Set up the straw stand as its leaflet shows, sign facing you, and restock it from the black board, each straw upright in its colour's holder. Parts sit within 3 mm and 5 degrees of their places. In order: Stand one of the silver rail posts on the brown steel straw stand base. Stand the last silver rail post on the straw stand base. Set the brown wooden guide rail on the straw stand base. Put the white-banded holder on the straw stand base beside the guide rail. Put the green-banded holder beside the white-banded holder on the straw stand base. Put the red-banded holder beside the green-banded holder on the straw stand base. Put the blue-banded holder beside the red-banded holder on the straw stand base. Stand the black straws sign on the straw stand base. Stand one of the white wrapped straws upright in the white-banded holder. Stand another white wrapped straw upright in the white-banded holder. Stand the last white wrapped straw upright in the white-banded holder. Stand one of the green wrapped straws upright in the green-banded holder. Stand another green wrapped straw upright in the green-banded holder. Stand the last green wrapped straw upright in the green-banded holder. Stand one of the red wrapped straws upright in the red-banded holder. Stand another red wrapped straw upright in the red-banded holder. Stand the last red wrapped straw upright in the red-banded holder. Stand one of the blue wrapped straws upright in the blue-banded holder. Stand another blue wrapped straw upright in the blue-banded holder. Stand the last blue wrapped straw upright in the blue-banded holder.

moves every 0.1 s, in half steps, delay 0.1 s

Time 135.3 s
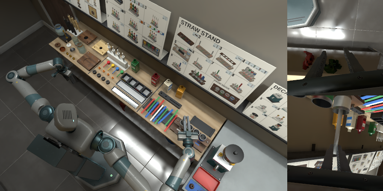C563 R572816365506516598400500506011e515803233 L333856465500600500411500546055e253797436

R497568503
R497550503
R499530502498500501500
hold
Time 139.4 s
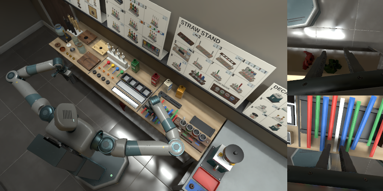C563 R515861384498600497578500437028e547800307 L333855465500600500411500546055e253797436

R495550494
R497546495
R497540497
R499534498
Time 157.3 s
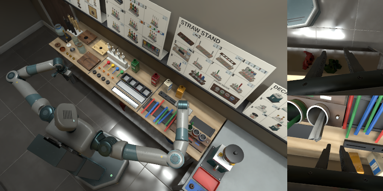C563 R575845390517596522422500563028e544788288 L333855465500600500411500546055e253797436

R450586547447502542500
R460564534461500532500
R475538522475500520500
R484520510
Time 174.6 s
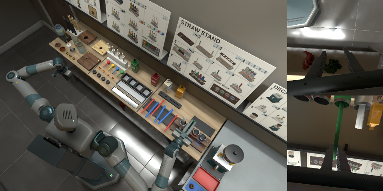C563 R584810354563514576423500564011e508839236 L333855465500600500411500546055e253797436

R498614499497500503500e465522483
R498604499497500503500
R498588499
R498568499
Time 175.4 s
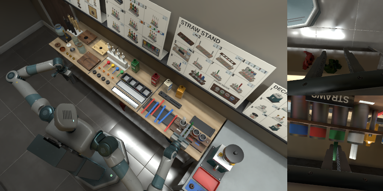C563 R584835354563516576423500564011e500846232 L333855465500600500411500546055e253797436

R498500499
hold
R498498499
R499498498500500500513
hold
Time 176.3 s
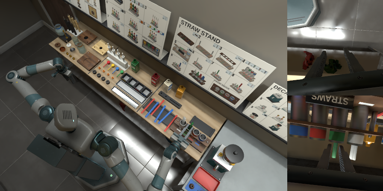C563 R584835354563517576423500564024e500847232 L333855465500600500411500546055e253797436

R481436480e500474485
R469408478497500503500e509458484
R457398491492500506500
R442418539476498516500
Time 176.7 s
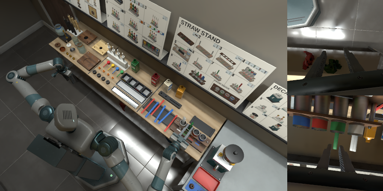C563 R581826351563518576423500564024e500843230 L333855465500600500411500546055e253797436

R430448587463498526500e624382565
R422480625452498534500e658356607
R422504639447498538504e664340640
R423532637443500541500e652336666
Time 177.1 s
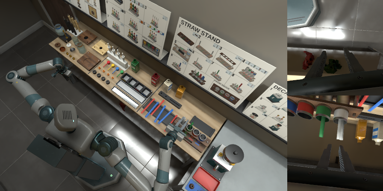C563 R571818364558540571422501563024e515828237 L333855465500600500411500546055e254797436

R424556632440500545500
R426578628437500548500
R427596624436502552500
R427606622434502553500
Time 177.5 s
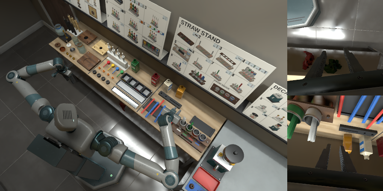C563 R560827385544572554422501562028e537803263 L333855465500600500411500546055e254797436

R428610618434502553500e541398742
R427608616434502553500e520420751
R428604614436502554500e499444751
R433594605441502549500e482472743
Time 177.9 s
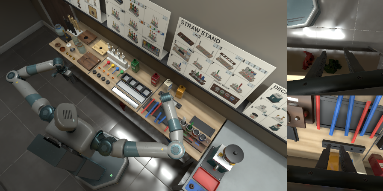C563 R549845404519596522422501563028e545785300 L333855465500600500411500546055e253797436

R440582595449502545500
R452564575460502534500
R463546553472502525500
R478526531485500514500
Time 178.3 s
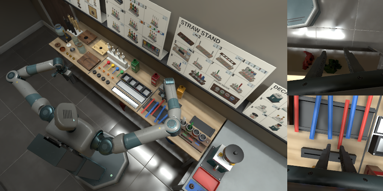C563 R540857419496600494423500563028e542782335 L333856465500600500411500546055e253797436

R488512513493500508500
hold
R500500500500500500500
hold
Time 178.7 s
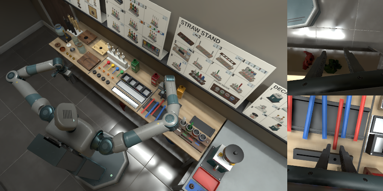C563 R538860422491599489423500564028e540784344 L333855465500600500411500546055e253797436

hold
R499514496500500500493
R500530494
R499546491500502500500
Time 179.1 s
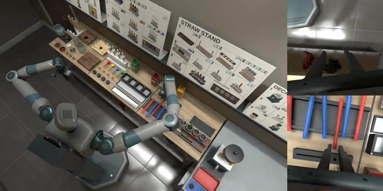C563 R538861422491599489423500563021e540785344 L333856465500600500411500546055e253797436

R500550494
R499546496
R499536496
R499524498
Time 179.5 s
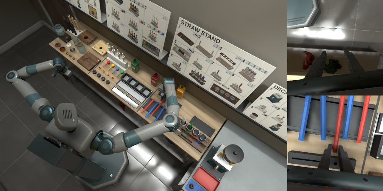C563 R538868421491599489423500564021e541788344 L333855465500600500411500546055e253797436

R499512498501500498479
hold
hold
hold
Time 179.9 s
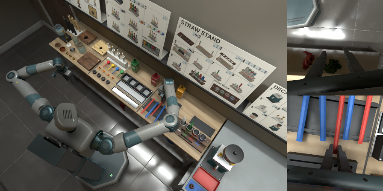C563 R538871421492599489423501564014e541789344 L333855465500600500411500546055e253797436

R499496498
R500470494499504502500
R499438483498512508500e499472489
R498410458492534519500
R498400430484558531500
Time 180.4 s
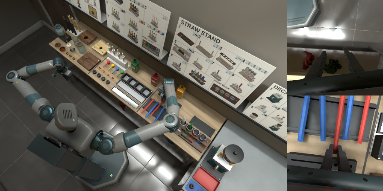C563 R538868421491599489424500565013e541788343 L333856465500600500411500546055e253797436

R498402410480576540500
R502406404474586544500
R503412407471588548500
R506414412468588549500e514500433
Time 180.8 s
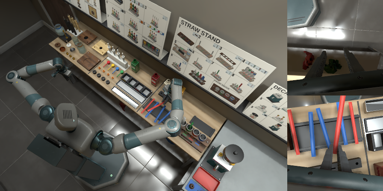C563 R538853409469594488452496588013e543785333 L333855465500600500411500546055e253797436

R512416420463586552500
R516416427461584553500
R520418435458580554500
R524416442456578556500
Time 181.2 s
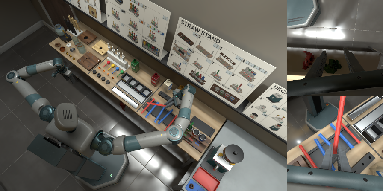C563 R539840396441580494498506600013e545785322 L333855465500600500411500546055e253797436

R528416448455574557500
R532416451455574559500
R534416452454572561500
R534422456455568559500e502516446
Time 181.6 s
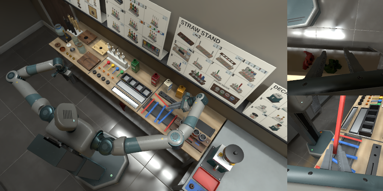C563 R544827388419558507532534588013e546788316 L333855465500600500411500546055e253797436

R525442466468548545500e502508461
R514464481482528526500
R504484493
hold
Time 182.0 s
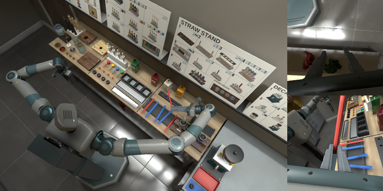C563 R548817382411539523544560568013e547790308 L333855465500600500411500546055e253797436

hold
hold
R511474485486520519500
R523452473473540540500
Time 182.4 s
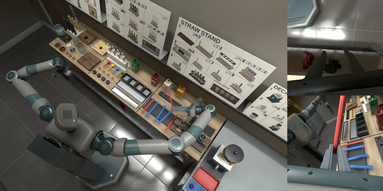C563 R549817382411538525544561566013e547790307 L333855465500600500411500546055e253797436

R534434462463558560500
R541432456462562570500
R545436455462562576500
R547444456465560581500
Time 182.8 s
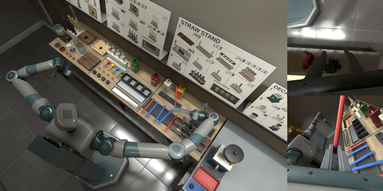C563 R553809378412521542540580544013e546793296 L333855465500600500411500546055e253797436

R549452456468556584500
R549460456471554587500
R549466454473552588500
R552472453475550591500
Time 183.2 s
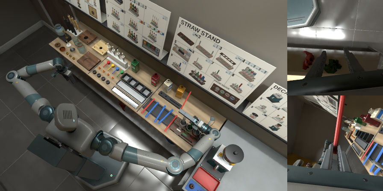C563 R561801371425494566510598519013e542800277 L333855465500600500411500546055e253797436

R553476451476548591500e432564366
R553478449478548592500e426562371
R554482447478546592500
R554486447478544594500
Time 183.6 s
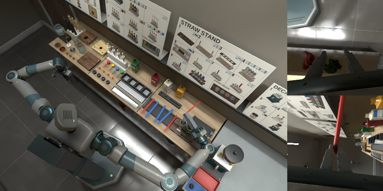C563 R569797364454474585465593509013e532809255 L333855465500600500411500546055e253797436

R554488445478544594500
R554492445476544593500
R555494444474546592500
R555496442475546591500
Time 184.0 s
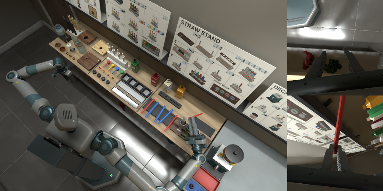C563 R578796356490471595426566512013e519813238 L333855465500600500411500546055e253797436

R553500443473548588500e426420427
R550502446474548584500e433398444
R548504454475546574500e448386463
R544504465479540563500e469380486
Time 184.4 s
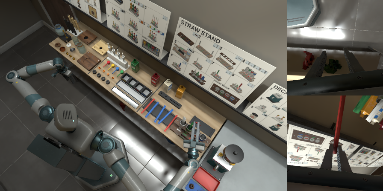C563 R586796348525489596408528527013e507803226 L333855465500600500411500546055e254797436

R541504477480536552500e482372505
R535504496486526538500
R528504513
R517502520497508510500
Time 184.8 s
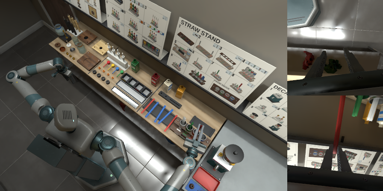C563 R593797343544511589410503544013e502784224 L333855465500600500411500546055e254797436

hold
hold
hold
hold
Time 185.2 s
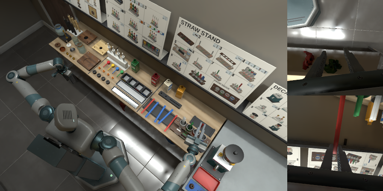C563 R596798346546514588412500547013e504780227 L333855465500600500411500546055e254797436

hold
R498518499
R500538500
R501568504498498501500
R505592510495498503500
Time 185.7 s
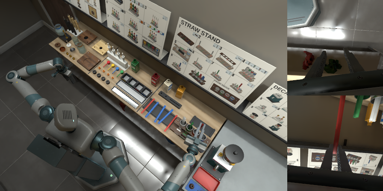C563 R595800346546514588412500547013e505782227 L333855465500600500411500546055e253797436

R506610514493500504500
R508616515490500505500
R506606514491500503500
R505590510493500504500
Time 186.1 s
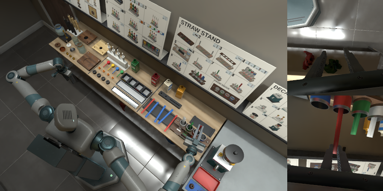C563 R597815348545517587411500546013e508790228 L333855465500600500411500546055e253797436

R502570507
R501552504
R499530502498500501500
R498514501
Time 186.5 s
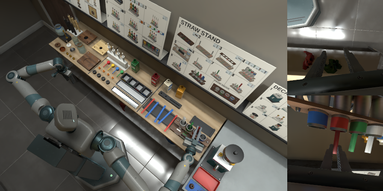C563 R598828349545520587411500546013e511797230 L333855465500600500411500546055e253797436

hold
hold
hold
hold
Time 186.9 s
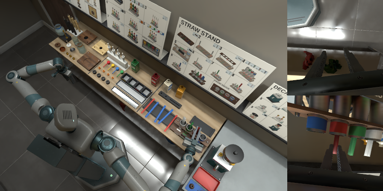C563 R598830350545521587411500546013e511797230 L333855465500600500411500546055e253797436

R498498499501500498511
hold
hold
R499496498500500500500
R493480489
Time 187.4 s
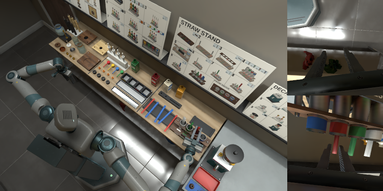C563 R598830350545521587411500546024e511798230 L333855465500600500411500546055e253797436

R485452473
R471426466503492490500
R456410474508480475500e462514467
R443416495512464453500e476564476
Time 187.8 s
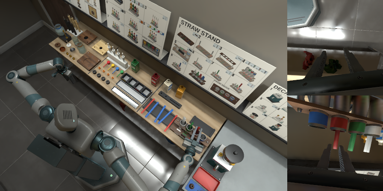C563 R596825347545521587411501546024e509794228 L333855465500600500411500546055e254797436

R435432520515452436500e497592495
R434448538517446424504e520602517
R431458548519442416500
R430462552520442412500
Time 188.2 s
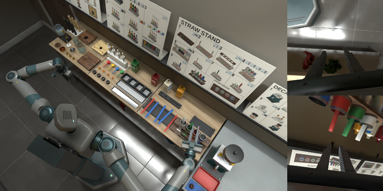C563 R587814348528505596407525526026e506804226 L333855465500600500411500546055e253797436

R429468549519442412500
R427472549517442411500
R427476547517444411500
R427478547517444411500
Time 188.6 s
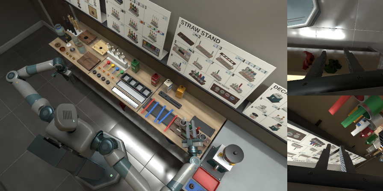C563 R576809357495489599424565503028e515816234 L333855465500600500411500546055e254797436

R428482545519444412500
R428484543519442412500
R429488541519442412500
R431494542520440414500
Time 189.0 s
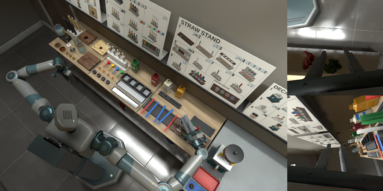C563 R566806364461491592463593493028e527813248 L333855465500600500411500546055e253797436

R431502542523438417500
R432510544526434420500
R432516544530432423500
R434522545531430426500e547430634
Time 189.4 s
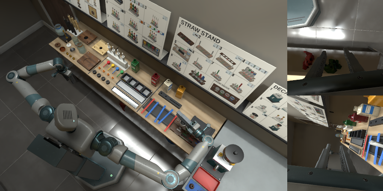C563 R555807371433507574510599500028e537804264 L333855465500600500411500546055e253797436

R437528543534428429500
R439534544537426434500
R440542545540422437500
R442552545543420442500
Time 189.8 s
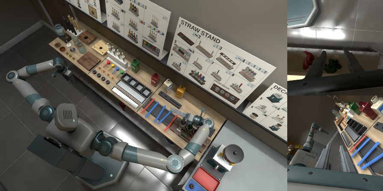C563 R546811378416526547542586527028e544794284 L333855465500600500411500546055e253797436

R442560547544420446500
R442566547546418451500e504470623
R444572548548416454500e500478617
R448572549547416456500e495478611
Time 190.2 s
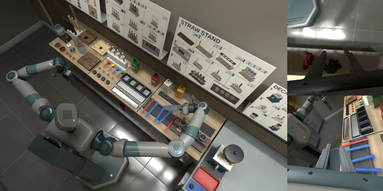C563 R537820386413545518545562564028e546789304 L333855465500600500411500546055e253797436

R449574551549416456500
R450574554548414458500
R453576557548414458500
R455574559546412460500
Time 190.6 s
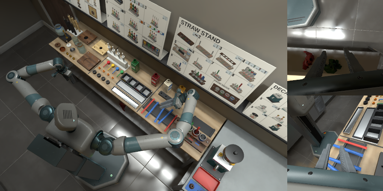C563 R529832394423564494520533592028e546786320 L333855465500600500411500546055e253797436

R458574562546414460500e483488583
R461574566544412457500
R464574571544414457500
R465572573543414455500
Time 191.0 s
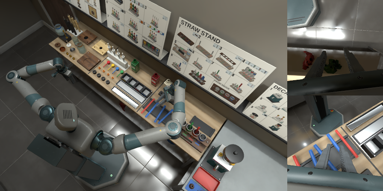C563 R522844404446582480479509597028e543784333 L333856465500600500411500546055e253797436

R467572576543414455500
R468564570538422457500e482492553
R473552561532436464500e485494542
R480534544525454474500e489494530
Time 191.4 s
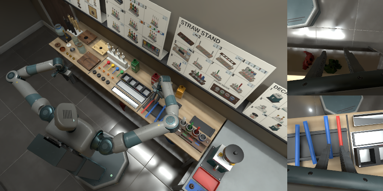C563 R517856415477596482438499578028e541784342 L333856465500600500411500546055e253797436

R489518524515474484500
R495508509
hold
hold
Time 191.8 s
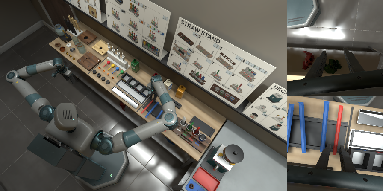C563 R514860421491599489423500564028e539783346 L333856465500600500411500546055e253797436

hold
R499516498500500500494
R497532495
R497546495
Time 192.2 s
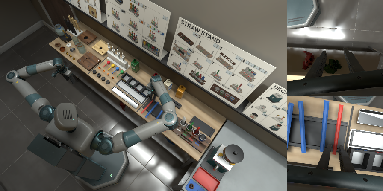C563 R514860421492599489423500564022e539783346 L333856465500600500411500546055e253797436

R497548495
R497544495
R497538495
R499524498
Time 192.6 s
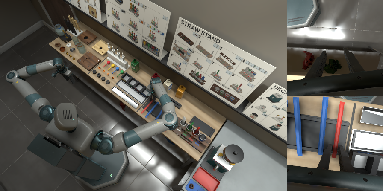C563 R514868420492599489423501564022e540786346 L333856465500600500411500546055e253797436

R499514498502500501478
hold
hold
R501498498500500500500
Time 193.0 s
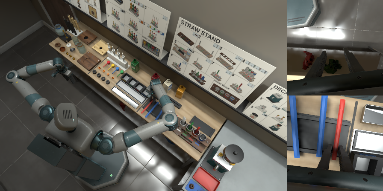C563 R514871420491599490423500564022e540788346 L333856465500600500411500546055e253797436

hold
hold
hold
hold
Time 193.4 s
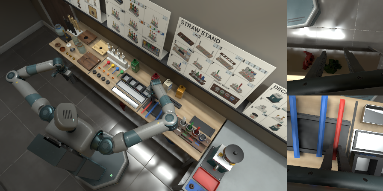C563 R514871420491599489423500564013e540788346 L333856465500600500411500546055e253797436

R501492498
R502466494499504504500
R504436487495510509500e499474489
R512412466487528523500e505472470
R522402442476548539500
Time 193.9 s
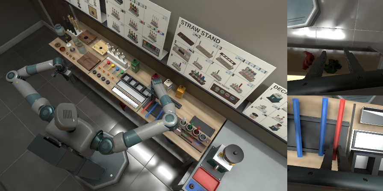C563 R514866419489599489425499566013e540787345 L333856465500600500411500546055e253797436

R531400426468564551500
R535404419464574556500
R538408417462576557500
R539410420460578555500
